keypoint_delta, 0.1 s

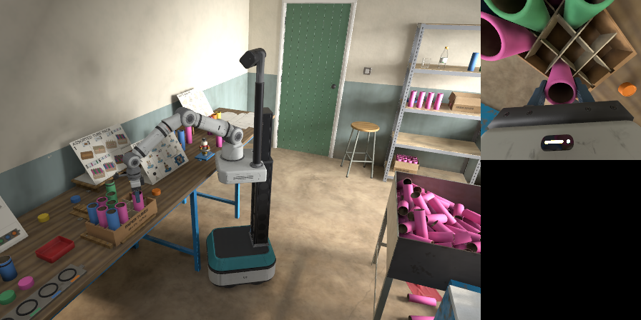R -543 905 1402, 0 100 0, -38 0 93, 53. Base. Camera 1057, 1 43 90, 100 -1 0

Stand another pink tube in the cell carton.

R500500500505500489495500513 B500500500
